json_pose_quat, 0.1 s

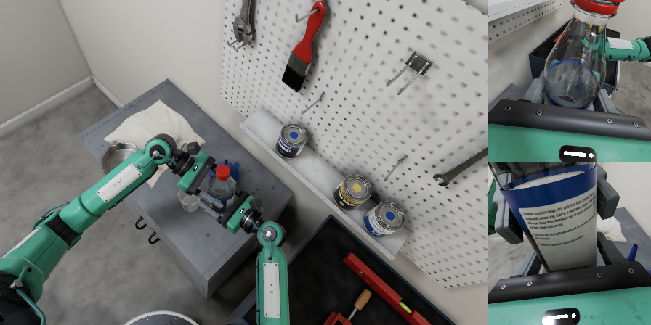R 555 240 220, -12 98 -17, 99 12 0, 82. L 561 203 290, 28 -90 -34, -95 -30 -1, 66. Camera 306 2 1090, 40 26 -88, 69 -71 11
{"right": {"position": [0.555, 0.240, 0.220], "rotation": [0.480, -0.508, -0.573, -0.428], "gripper": 0.082}, "left": {"position": [0.561, 0.203, 0.290], "rotation": [0.338, 0.657, -0.487, 0.466], "gripper": 0.066}}

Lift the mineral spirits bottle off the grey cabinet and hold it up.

{"right": {"position": [0.554, 0.245, 0.219], "rotation": [0.477, -0.510, -0.573, -0.429], "gripper": 0.079}, "left": {"position": [0.561, 0.204, 0.292], "gripper": 0.063}}
